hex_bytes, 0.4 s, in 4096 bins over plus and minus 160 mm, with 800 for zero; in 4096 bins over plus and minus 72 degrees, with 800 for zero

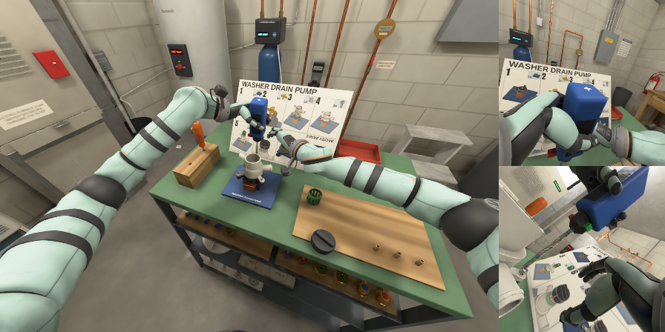R 79 370 509, -27 75 61, -34 -66 67, 60, tips 12 3 105, 20 75 106, 6 75 105. L 37 249 449, 80 52 -30, -36 1 -93, 29, tips 12 -16 104, 19 -55 104, 5 -61 105. Base. Head 10 32. Camera 479, -2 68 73, 100 3 0

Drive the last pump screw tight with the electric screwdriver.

80080080080080080042A800800800800800800800800800800800800800800800D37800800800800800800800800800800800800800800
